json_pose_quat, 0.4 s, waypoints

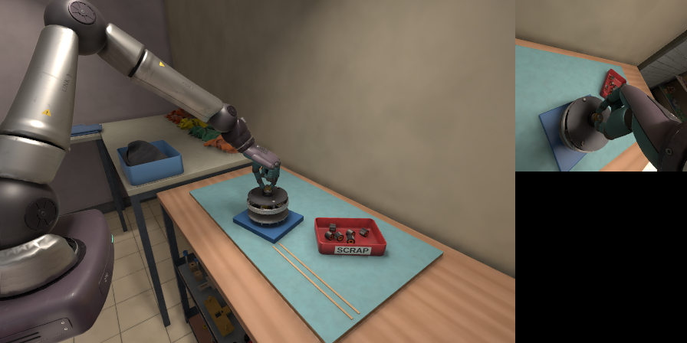R 570 182 144, 1 1 -100, 85 -52 0, 4, tips 11 33 124, 18 59 126, 6 45 63, -10 42 56, -22 42 51. Base. Camera 273 -457 502, 35 84 -41, 92 -40 -3
{"arm": {"position": [0.570, 0.182, 0.144], "rotation": [0.002, -0.872, -0.489, -0.004], "gripper": 0.004, "thumb": [0.011, 0.033, 0.124], "index": [0.018, 0.059, 0.126], "middle": [0.006, 0.045, 0.063], "ring": [-0.010, 0.042, 0.056], "little": [-0.022, 0.042, 0.051]}, "base": [0.000, 0.000, 0.000]}

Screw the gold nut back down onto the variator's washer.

{"arm": {"position": [0.570, 0.182, 0.143], "rotation": [0.000, -0.921, -0.390, -0.003], "gripper": 0.000, "thumb": [0.022, 0.052, 0.117], "index": [0.019, 0.039, 0.118], "ring": [-0.011, 0.042, 0.056], "little": [-0.021, 0.041, 0.051]}}
